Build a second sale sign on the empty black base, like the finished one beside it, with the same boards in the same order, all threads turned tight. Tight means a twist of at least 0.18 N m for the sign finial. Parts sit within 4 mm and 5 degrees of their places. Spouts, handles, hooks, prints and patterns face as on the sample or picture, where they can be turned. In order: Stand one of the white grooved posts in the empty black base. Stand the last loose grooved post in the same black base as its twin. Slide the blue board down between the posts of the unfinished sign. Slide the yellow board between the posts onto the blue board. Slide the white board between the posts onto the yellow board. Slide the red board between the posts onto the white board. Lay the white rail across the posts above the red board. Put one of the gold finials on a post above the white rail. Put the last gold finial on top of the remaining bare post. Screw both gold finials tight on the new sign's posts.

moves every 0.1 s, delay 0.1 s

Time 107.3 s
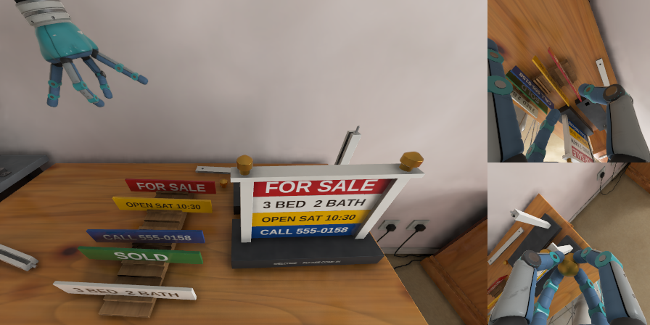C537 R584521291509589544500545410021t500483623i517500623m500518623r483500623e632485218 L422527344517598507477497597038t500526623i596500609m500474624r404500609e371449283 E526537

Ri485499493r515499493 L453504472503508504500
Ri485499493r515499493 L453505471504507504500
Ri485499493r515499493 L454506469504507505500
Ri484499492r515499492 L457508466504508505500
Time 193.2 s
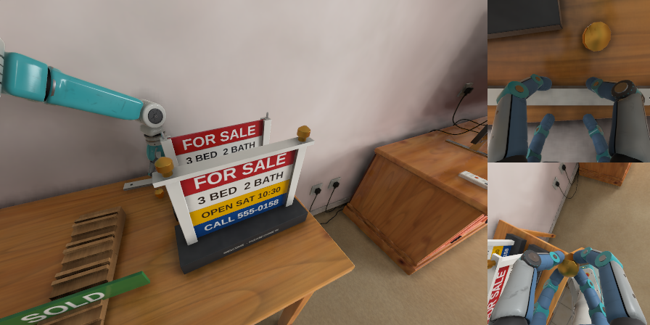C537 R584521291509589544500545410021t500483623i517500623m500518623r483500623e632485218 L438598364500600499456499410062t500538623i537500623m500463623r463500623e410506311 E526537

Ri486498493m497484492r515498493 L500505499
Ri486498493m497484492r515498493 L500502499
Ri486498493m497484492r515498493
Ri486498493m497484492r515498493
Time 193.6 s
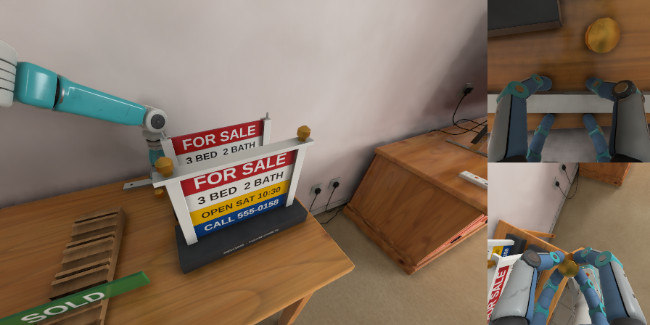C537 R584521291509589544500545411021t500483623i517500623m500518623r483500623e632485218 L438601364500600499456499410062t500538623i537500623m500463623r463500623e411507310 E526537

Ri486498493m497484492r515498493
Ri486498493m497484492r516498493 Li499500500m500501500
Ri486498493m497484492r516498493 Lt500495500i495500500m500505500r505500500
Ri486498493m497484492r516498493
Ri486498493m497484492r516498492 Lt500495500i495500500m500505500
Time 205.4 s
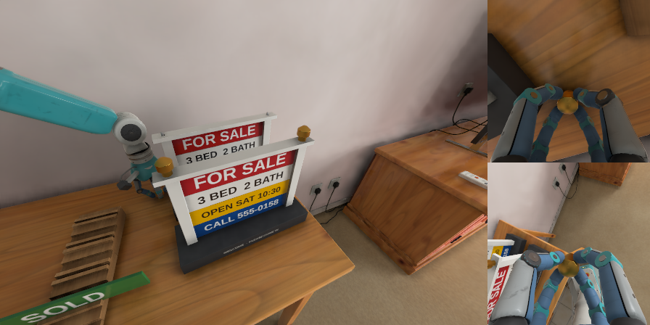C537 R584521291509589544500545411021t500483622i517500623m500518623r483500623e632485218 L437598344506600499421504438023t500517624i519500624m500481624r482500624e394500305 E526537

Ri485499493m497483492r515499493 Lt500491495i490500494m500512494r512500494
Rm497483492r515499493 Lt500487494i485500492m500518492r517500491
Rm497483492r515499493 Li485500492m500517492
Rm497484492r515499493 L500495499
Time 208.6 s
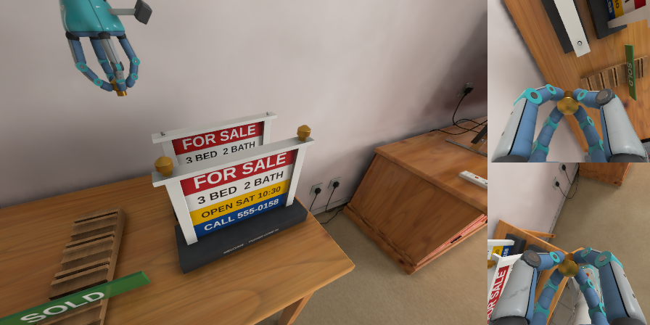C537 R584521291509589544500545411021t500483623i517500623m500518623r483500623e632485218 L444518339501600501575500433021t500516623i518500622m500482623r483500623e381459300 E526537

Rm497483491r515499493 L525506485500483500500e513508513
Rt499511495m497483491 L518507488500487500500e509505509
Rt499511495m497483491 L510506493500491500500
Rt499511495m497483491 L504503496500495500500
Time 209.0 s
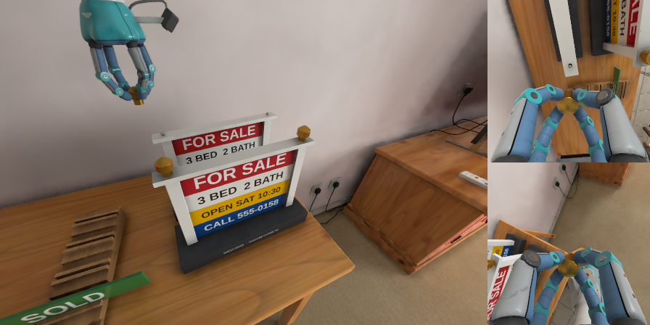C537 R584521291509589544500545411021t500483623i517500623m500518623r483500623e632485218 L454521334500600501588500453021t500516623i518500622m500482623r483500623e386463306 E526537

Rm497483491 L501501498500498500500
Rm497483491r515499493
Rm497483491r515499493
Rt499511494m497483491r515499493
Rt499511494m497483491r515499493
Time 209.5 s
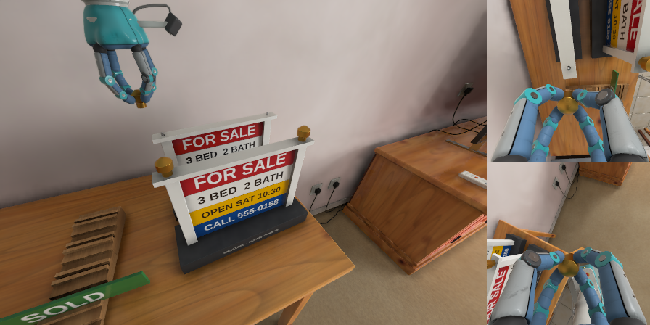C537 R584521291509589544500545411021t500483623i517500623m500518623r483500623e632485218 L454522333500600501589500455021t500516623i518500622m500482623r483500623e387464307 E526537

Rm497483491r515499493 L501498500 B500500501
R499498500m497483491r515499493 B500500503
R498498501t499511495m497483491r515499493 L501499500 B500500505
R497499502500499500500t499511495m497483491 L501499500 B500500507
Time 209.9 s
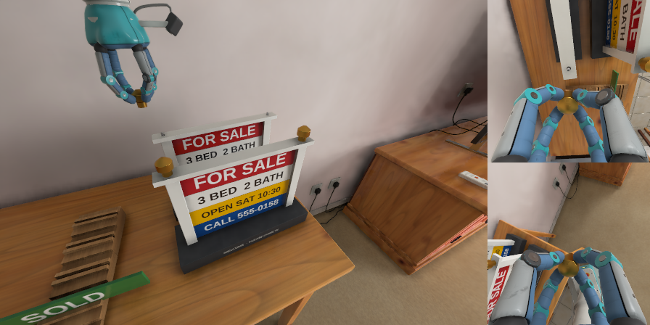C537 R584521292509589544500545411021t500483622i517500623m500518623r483500623e632485218 L454522334500600501589500455021t500516623i518500622m500482623r483500623e387464307 E526537

R497499501t499511495m497483491 L501498499500501500500 B500500509
R497498501500499500500i485499492m497483491r515499493 L502498499 B500500510
R497498501i485499492m497483491r515499493 L504498500500501500500 B500501511
R497498501m497483491r515499493 L506499502500502500500 B500501512
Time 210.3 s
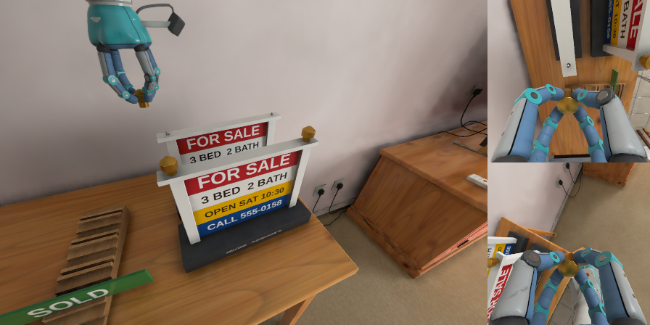C537 R583521293508589544501544410021t500483623i517500623m500518623r483500623e632485219 L455522334500600500589500454021t500516623i518500622m500482623r483500623e388464308 E526537

R497498501m497483491r515499493 L508499502500502500500 B500502513
R497499501500499500500i485499493m497483491r515499493 L508498502500502500500 B500502513
R497499500i485499493m497483491r515499493 L509498503500502500500 B500503514
R497498500i485499493m497483491r515499493 L510499503500503500500t500488494i486500494m499516493 B500503516
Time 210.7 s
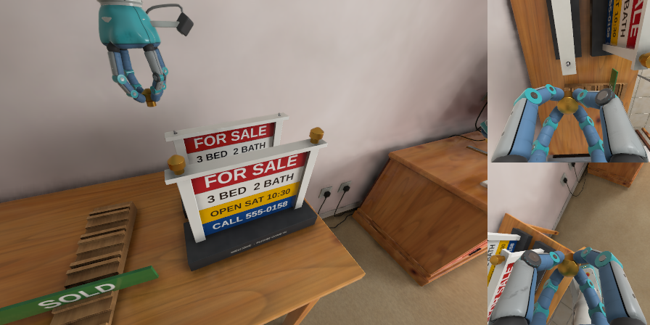C537 R582521293508589544502544410021t500483623i517500623m500518623r483500623e631485220 L459522335500600500587500451021t500516623i518500622m500482623r483500623e391466310 E526537

R497498501m497483491r515499493 L511499503500503500500m499516493 B499504517
R497498501m497483491r515499493 L511498503501503500500m499516492 B499505517
R497498501501499500500m497483491r515499493 L512498503501503500500i486500493m499516492 B500505519
R496499502m497483491r515499493 L512499503500503500500m499516492 B500506520
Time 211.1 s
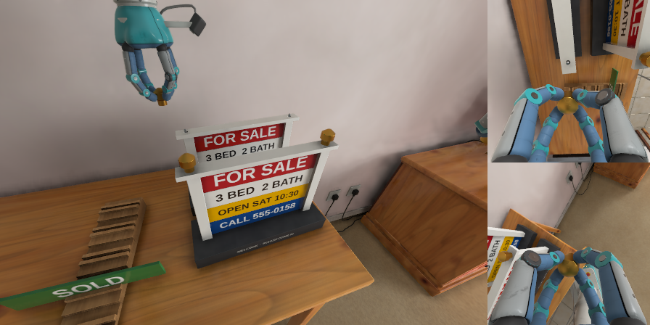C537 R581521294508589545502545411021t500483623i517500623m500518623r483500623e630485222 L465522337499600501585501447021t500516623i518500623m500482623r483500623e396468314 E526537

R497500502m497483491r515499493 L514499504500503500500m499516492 B500507519
R498498501m497483491r515499493 L515498504500504500500m499516492 B499508521
R497498500m497483491r515499493 L515498503500504500500m499516492 B499509521
R496498500i485499492m497483491r515499493 L516499502500504500500m499516492 B499509523
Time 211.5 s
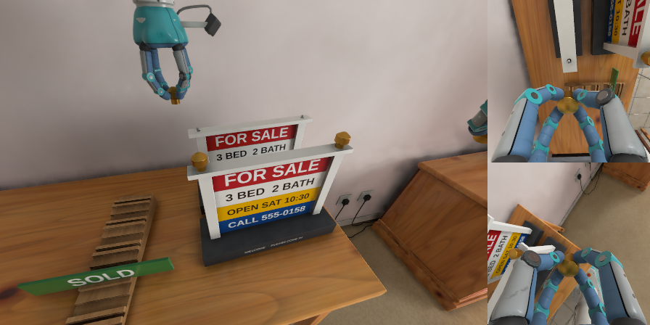C537 R580521295507589545503545411021t500483623i517500623m500518623r483500623e630485222 L470522339499600500582501443021t500516623i518500623m500482623r483500623e401470317 E526537

R496498501500499500500i485499492m497483491r515499493 L516499503500504499500m499516492 B499510523
R498499501m497483491r515499493 L518499504500504499500m498516492 B499511523
R497498500i485499493m497483491r515499493 L519498503501504500500m498516492 B499512524
R497498500i485499493m497483491r515499493 L519498502501505500500m498516492 B499513523
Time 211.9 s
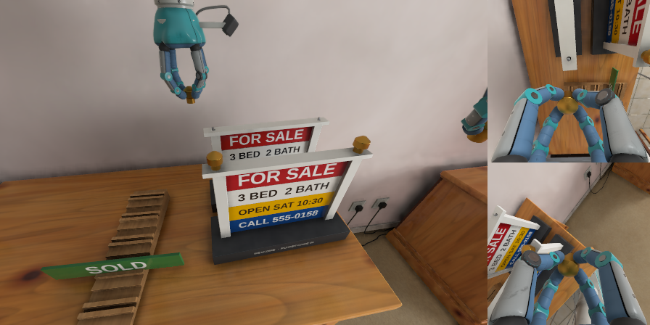C537 R579521296507589545503545411021t500483623i517500623m500518623r483500623e629486223 L478522341500600500578500438021t500516623i518500623m500482623r483500623e408471320 E526537

R497498500i485499493m497483491r515499493 L519498502500505500500m498516492 B498514524
R497499501m497483491r515499493 L519498502500505500500m498516492 B498515524
R497498500m497483491r515499493 L519499501500505500500m498516492 B498516526
R496498501m497483491r515499493 L518499501500505500500m498516492 B499517525
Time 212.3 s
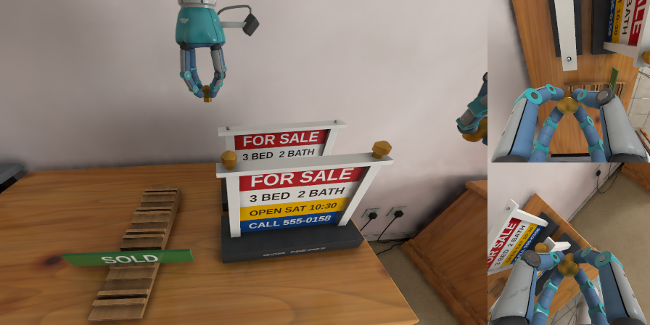C537 R577521297507589545503545411021t500483623i517500623m500518623r483500623e628486226 L487522342500600500573501432021t500516623i518500623m500482623r483500623e418473323 E526537

R497499501m497483491r515499493 L520498501500505500500m498516492 B498518524
R498499500m497483491r515499493 L522499501500505499500m498516492 B498520522
R499498498m497483491r515499493 L523498499500505500500m498516492 B498520525
R496498500i485499492m497483491r515499493 L518498498501504500500m498516492 B498522524
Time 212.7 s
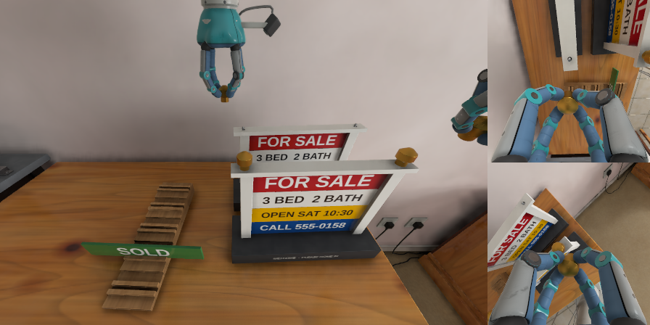C537 R576521297507589545503545411021t500483623i517500623m500518623r483500623e628486226 L497522343500600500568500426021t500516623i518500623m500482623r483500623e427474324 E526537

R497499501i485499492m497483491r515499493 L520499499501505500500m498516492 B497523522
R498499499m497483491r515499493 L520498499500505500500m498516492 B497524525
R497498499i485499493m497483491r515499493 L518497497500505500500m498516492 B497525526
R496498501i485499493m497483491r515499493 L516499498500504499500m498516492 B497526524
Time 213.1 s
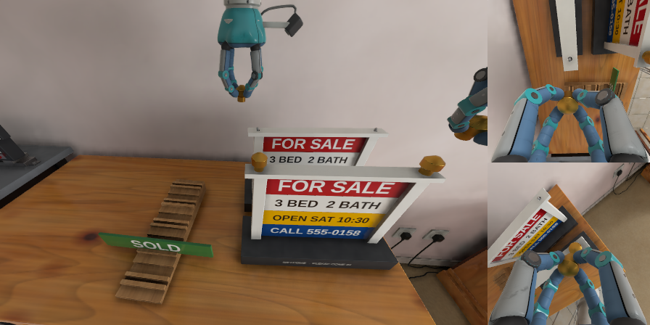C537 R576521297507589545503545411021t500483623i517500623m500518623r483500623e627486225 L504522342499600500563501422021t500516623i518500623m500482623r483500623e434474326 E526537

R498499500i485499493m497483491r515499493 L520499498500505499500m498516492 B497527522
R499499498m497483491r515499493 L520498497500505500500m498516492e520496500 B497528523
R499498498m497483491r515499493 L519498496500505500500m498516492 B497529520
Rm497483491r515499493 L518498496501504500500m498516492 B497530519
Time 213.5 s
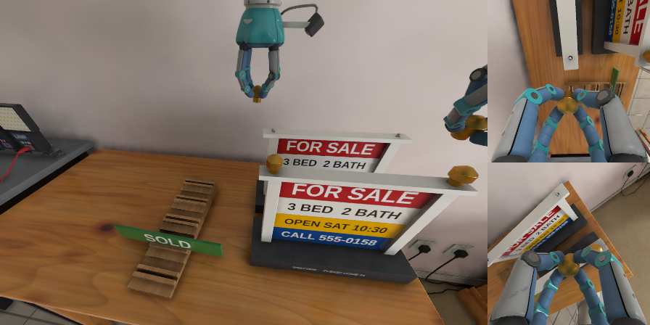C537 R575521297507589545503545411021t500483623i517500623m500518623r483500623e627486227 L513522342500600500557500418021t500516623i518500623m500482623r483500623e442474325 E526537

R498498499500501500500m497483491r515499493 L517499496501504500500m498516492 B496531519
Rm497483491r515499493 L516498496500504500500m498516492 B496532518
R498499499m497483491r515499493 L515498495500504500500m498516492 B496533522
R497498501m497483491r515499493 L512498497500503500500m498516492 B496534519
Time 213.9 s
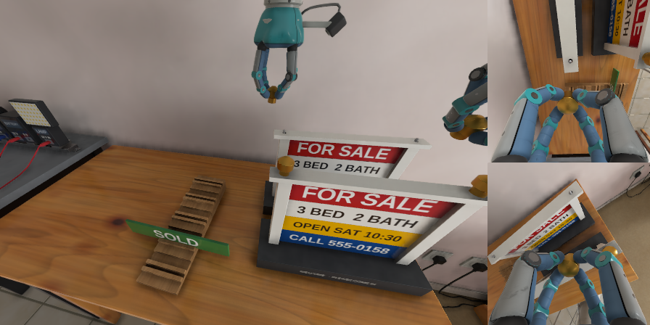C537 R574521298507589545503545411021t500483623i517500623m500518623r483500623e626486229 L521522340500600501551501414021t500516623i518500623m500482623r483500623e450474324 E526537

R498499500m497483491r515499493 L514499497500504500500m498516492 B496535515
R500498497i485499492m497483491r515499493 L515498495500504500500m498516492 B496535517
R499498497i485499492m497483491r515499493 L513498494500503499500m498516492 B496536515
R499498498500501500500m497483491r515499493 L512498496500503499500m498516492 B496537512
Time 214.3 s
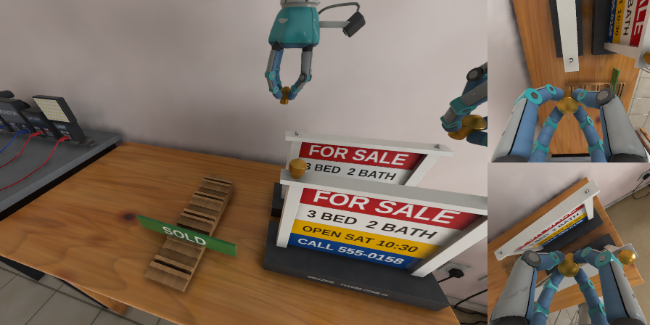C537 R574521297507589545503545411021t500483623i517500623m500518623r483500623e626486229 L527522339500600500547500412021t500516623i518500623m500482623r483500623e456474323 E526537

R500499498i485499493m497483491r515499493 L511499496500503500500m498516492 B496538512
Ri485499493m497483491r515499493 L510499496501503500500m498516492 B496538511
R500498498i485499493m497483491r515499493 L509498495501503500500m498516492 B495539509
R499498498500501500500i485499493m497483491r515499493 L508497496500502500500m498516492 B495540508
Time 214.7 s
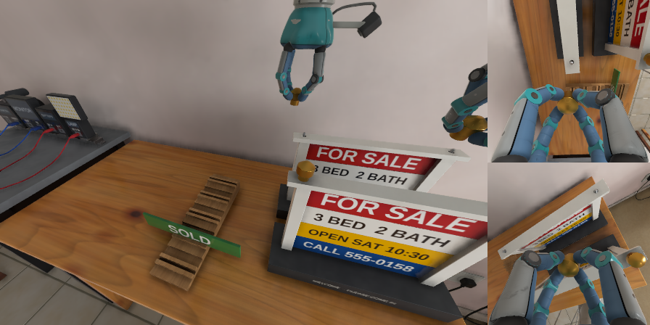C537 R574521297508589545502545410021t500483623i517500623m500518623r483500623e626486228 L532522337500600501543501410021t500516623i518500623m500482623r483500623e461473321 E526537

Rm497483491r515499493 L507498496500502500500m498516492 B495540510
Ri485499492m497483491r515499493 L504499498m498516492 B495540508
R500499499i485499492m497483491r515499493 L504499498500501500500m498516492 B495541506
R500498497m497483491r515499493 L504498497500501500500m498516492 B495541506
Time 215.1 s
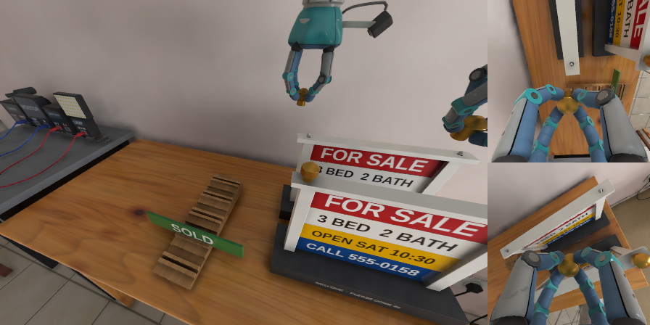C537 R574521297508589544501544410021t500483623i517500623m500518623r483500623e626486228 L534522336500600501541501409021t500516623i518500623m500482623r483500623e463473320 E526537

R500498497i485499493m497483491r515499493 L503498497500501500500m498516492
R501498497500501500500i485499493m497483491r515499493 L503498498500501500500m498516492 B495541502
R501499497i485499493m497483491r515499493 L503498499m498516492
R501499498i485499493m497483491r515499493 Lm498516492
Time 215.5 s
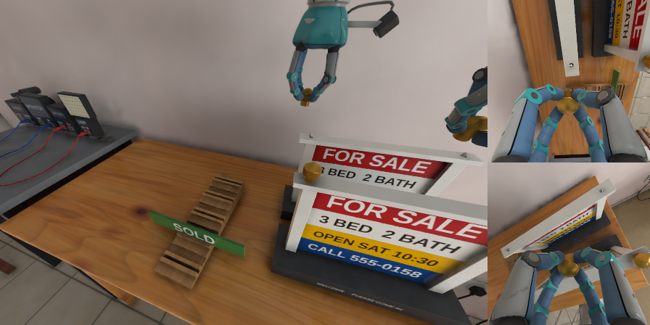C537 R574521296508589544500545410021t500483623i517500623m500518623r483500623e626486228 L536522336500600500540501408021t500516623i518500623m500482623r483500623e465473320 E526537

Ri485499493m497483491 L501498497500501500500m498516492
R500498498i485499492m497483490r515499493 Lm498516492
Ri485499492m497483490r515499493 Lm498516492
Rt499511494i485499492m497483491r515499493 L500499500m497516492
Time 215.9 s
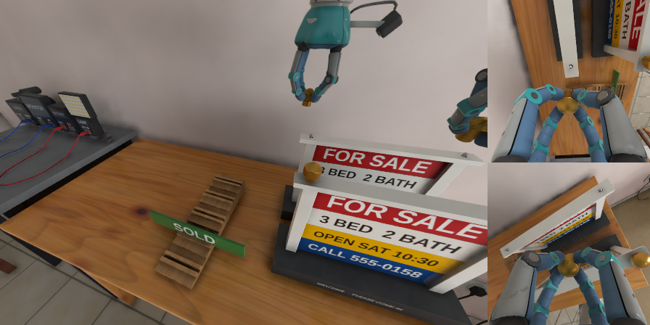C537 R575521296508589544500544410021t500483623i517500623m500518623r483500623e627486228 L536522336500600500539500408021t500516623i518500623m500482623r483500623e466473320 E526537

Rt499511494i486499493m497483491r515499493 Lm497516492
Rt499511494i486499493m497483491r515499493 Lm497516492
Rm497483491r515499493 Lm497516492
Rt499511495i485499493m497483491r515499493 Lm497516492 B500500500 E499500
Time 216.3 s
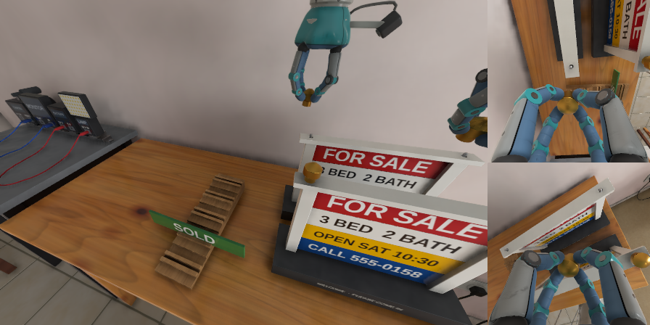C537 R575521296508589544500544410021t500483622i517500623m500518623r483500623e627486228 L536522336500600500539500408021t500516623i518500623m500482623r483500623e466473320 E526537

Rt499511495i485499493m497483491r515499493 Lm497516492 E486497
Rt499511495i486499493m497483492r515499493 Lm497516492 E458491
R497498501500499500500m497483491r515499493 L495498500500499500500m497516492 E424483
Rt499511494m497483491r515499493 L494497497m497516492 E397476
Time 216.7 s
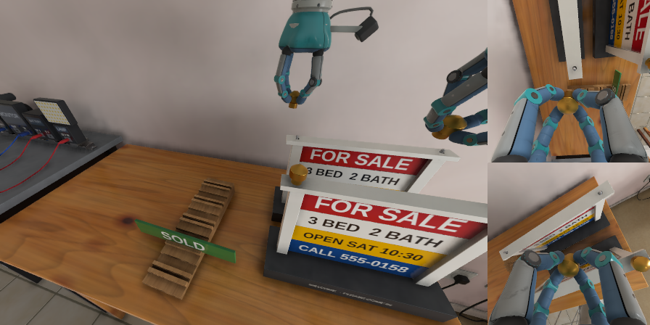C535 R564522305502589545513544411021t500483623i517500623m500518623r483500623e625487245 L520523339499600500552500415021t500516623i518500623m500482623r483500623e452474313 E518535

R499498498500500500500m497483491r515499493 L500498498m497516492 E387474
R503500499500501500500m497483491r515499493 L504499500500501500500m497516492 E396476
Rt499511495i485499493m497483491r515499493 Lm497516492 E424483
R501498498t499511495i485499493m497483491r515499493 L501498499m497516492
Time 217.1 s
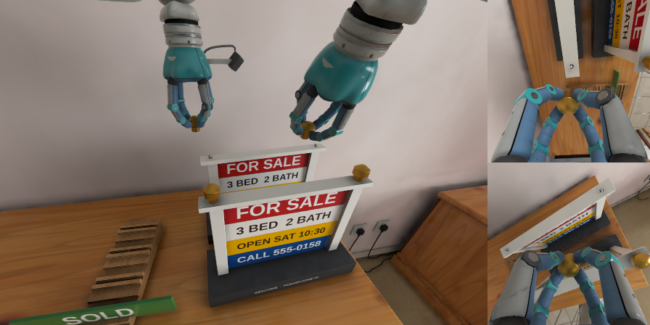C530 R527524321484589542547544424021t500483622i517500623m500518623r483500623e607489290 L473525335499600500581500442021t500516623i518500623m500482623r483500623e421476284 E494530

Rt499511495i485499493m497483491r515499493 Lm497516492
Rm496483491r515499493 Lm497516492
Ri485499492m496483491r515499493 Lm497516492
Ri485499492m496483491r515499493 Lm497516492
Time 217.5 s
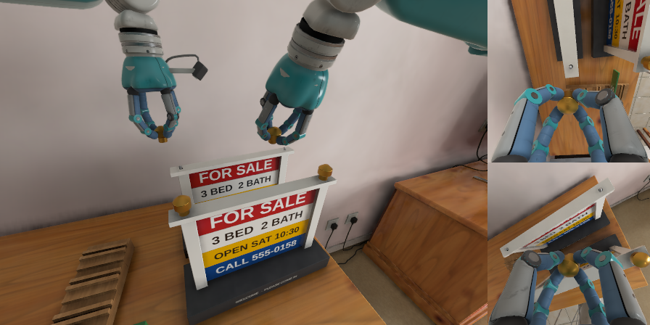C528 R517525323480589540555544429021t500483623i517500623m500518623r483500623e600490300 L462526331500600500587500450021t500516623i518500623m500482623r483500623e416477276 E488529

Ri485499492m496483491r515499493 Lm497516492
Rt499511494i485499493m496483491r515499493 Lm497516492
R502499502499501500500t499511494i486499493m496483491r515499493 L501499499500499500500m497516492
R504500507498502500500i486499493m496483492r515499493 L501499499500497500500m497516492
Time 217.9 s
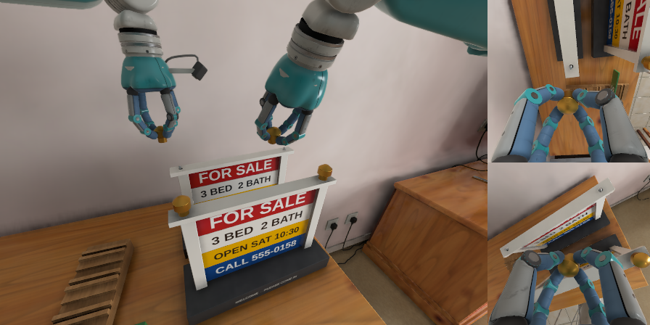C528 R517525323480589540555544429021t500483622i517500623m500518623r483500623e600490301 L462526331500600500587500451021t500516623i518500623m500482623r483500623e416477276 E488529

R507501514495504500500t499511495i485499493m496483491r515499493 L502500499500494500500m497516492
R510501522493505501500t499511495i485499493m496483491r515499493 L503500499500490500500m497516492
R513502528491506501500t499511495i485499493m496483491r515499493 L504500500500486500500t499488493m497516492
R515503533489507501500m496483491r515499493 L504501500501483500500m497516492
